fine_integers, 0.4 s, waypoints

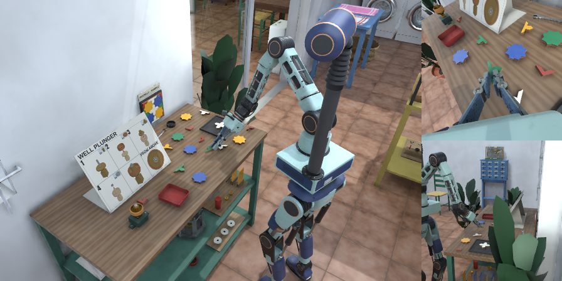R 457 226 72, 12 70 -70, 99 -16 0, 9. Base. Camera -627 1073 1153, 64 -48 -61, -60 -80 0
45697,22566,7190,-19156,-16249,-8018,920,0,0,0

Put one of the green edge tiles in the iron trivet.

51605,17461,8086,-23493,-11454,-9911,0,4,-2,0
